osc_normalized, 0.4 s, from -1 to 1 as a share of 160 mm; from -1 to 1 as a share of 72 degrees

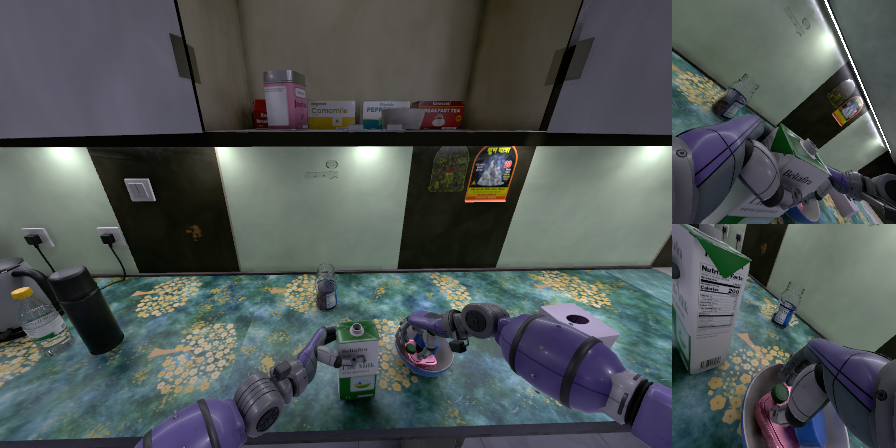R 568 -221 865, 0 17 -99, 85 52 9, 37, tips 15 21 124, 23 72 125, 6 73 125, -10 40 66. L 510 -59 952, 7 -99 -14, -100 -7 0, 53, tips 16 -12 124, 21 -81 126, 4 -81 126, -13 -81 121. Camera 150 -3 1411, 92 -2 -40, -3 -100 0

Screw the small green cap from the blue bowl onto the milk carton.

[0.000, 0.005, -0.008, 0.000, 0.000, 0.000, 0.24, 0.000, 0.000, 0.000, 0.000, 0.000, 0.000, 0.000, 0.000, 0.000, 0.000, 0.000, 0.000, 0.000, 0.000, 0.000, 0.000, 0.000, 0.000, 0.20, -0.006, -0.006, 0.000, 0.000, 0.000, 0.000, 0.000, 0.000, 0.000, 0.000, 0.000, 0.000]
